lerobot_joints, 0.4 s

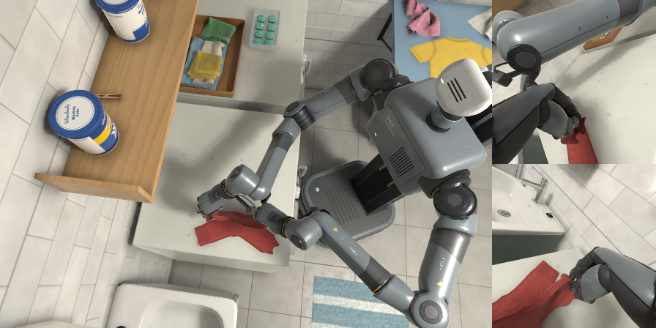R joints 51 16 -36 78 14 -75 44, 727 -46 953, 11 0 -99, 99 2 11, 0, tips 17 46 120, 24 58 125, 6 57 124, -13 52 121. L joints 63 64 -69 120 66 -41 20, 555 32 955, 8 -10 -99, -56 82 -13, 0, tips 17 -47 120, 24 -54 124, 6 -57 125, -13 -50 121. Torso joints 636. Base. Camera 692 213 2095, -11 -31 -94, -94 34 0
{"right_j1.pos": 50.8, "right_j2.pos": 16.3, "right_j3.pos": -35.7, "right_j4.pos": 77.6, "right_j5.pos": 14.0, "right_j6.pos": -75.5, "right_j7.pos": 44.4, "right_grip.pos": 0, "right_thumb_x.pos": 17.0, "right_thumb_y.pos": 46.2, "right_thumb_z.pos": 120.2, "right_index_x.pos": 24.5, "right_index_y.pos": 57.8, "right_index_z.pos": 124.8, "right_middle_x.pos": 5.6, "right_middle_y.pos": 56.7, "right_middle_z.pos": 123.9, "right_ring_x.pos": -13.0, "right_ring_y.pos": 52.0, "right_ring_z.pos": 121.0, "left_j1.pos": 62.8, "left_j2.pos": 64.3, "left_j3.pos": -69.0, "left_j4.pos": 120.1, "left_j5.pos": 66.1, "left_j6.pos": -40.5, "left_j7.pos": 20.1, "left_grip.pos": 0, "left_thumb_x.pos": 16.6, "left_thumb_y.pos": -47.2, "left_thumb_z.pos": 119.9, "left_index_x.pos": 24.1, "left_index_y.pos": -53.6, "left_index_z.pos": 123.7, "left_middle_x.pos": 5.6, "left_middle_y.pos": -57.2, "left_middle_z.pos": 124.7, "left_ring_x.pos": -12.9, "left_ring_y.pos": -50.4, "left_ring_z.pos": 121.2, "t1.pos": 636.3, "forward.pos": 0.0, "left.pos": 0.0, "turn_left.pos": 0.0}

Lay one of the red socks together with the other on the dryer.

{"right_j1.pos": 52.8, "right_j2.pos": 13.8, "right_j3.pos": -37.2, "right_j4.pos": 72.0, "right_j5.pos": 13.3, "right_j6.pos": -72.6, "right_j7.pos": 45.5, "right_grip.pos": 0, "right_thumb_x.pos": 20.1, "right_thumb_y.pos": 65.2, "right_thumb_z.pos": 110.7, "right_index_x.pos": 23.0, "right_index_y.pos": 39.9, "right_index_z.pos": 117.1, "right_middle_x.pos": 5.6, "right_middle_y.pos": 49.8, "right_middle_z.pos": 120.2, "right_ring_x.pos": -13.1, "right_ring_y.pos": 51.9, "right_ring_z.pos": 121.0, "left_j1.pos": 61.7, "left_j2.pos": 65.6, "left_j3.pos": -69.2, "left_j4.pos": 118.4, "left_j5.pos": 68.6, "left_j6.pos": -38.6, "left_j7.pos": 15.9, "left_grip.pos": 0, "left_thumb_x.pos": 19.8, "left_thumb_y.pos": -64.7, "left_thumb_z.pos": 110.3, "left_index_x.pos": 23.1, "left_index_y.pos": -38.3, "left_index_z.pos": 116.6, "left_middle_x.pos": 5.6, "left_middle_y.pos": -48.5, "left_middle_z.pos": 120.8, "left_ring_x.pos": -13.0, "left_ring_y.pos": -50.7, "left_ring_z.pos": 121.2, "t1.pos": 636.3, "forward.pos": 0.0, "left.pos": 0.0, "turn_left.pos": 0.0}
